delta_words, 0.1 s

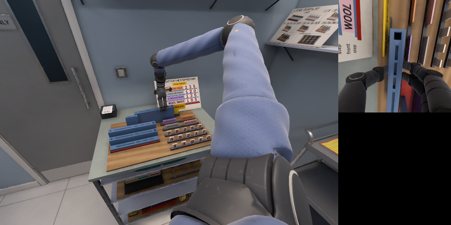R -58 524 849, 0 100 1, 30 1 -95, 28, tips 0 -24 176, 15 26 178, -15 26 178. Base. Head -51 33. Camera 1516, 0 56 83, 100 0 0

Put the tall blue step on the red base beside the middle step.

R up 29 close 15t500526489i500479493m500479493 B500500500
